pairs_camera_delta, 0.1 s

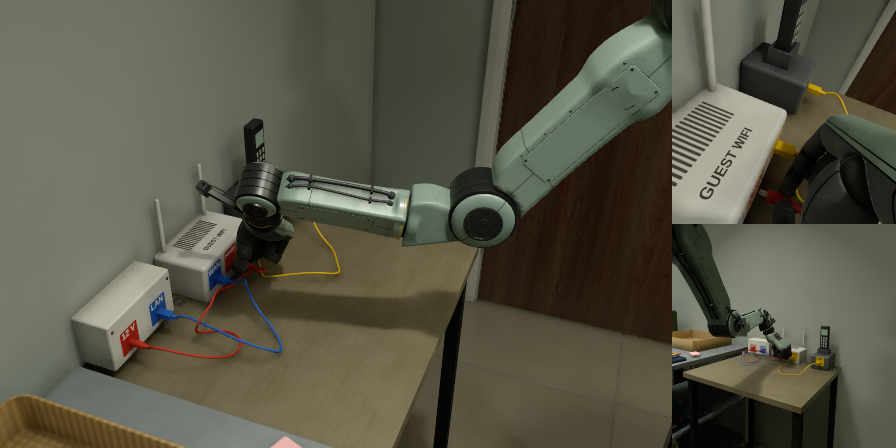R -167 81 1363, -35 81 48, 39 -34 86, 0, tips 22 42 129, 25 65 132, 8 54 76, -13 52 67. Base. Camera 1608, 0 -85 -53

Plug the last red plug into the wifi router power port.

position x=-4 y=-1 z=+3 grip=+1 thumb thumb_x=+3 thumb_y=+23 thumb_z=-13 index index_x=+5 index_y=-22 index_z=-15 middle middle_x=+0 middle_y=+0 middle_z=+0 ring ring_x=+0 ring_y=+0 ring_z=+0 | base forward=+0 left=+0 turn_left=+0.0
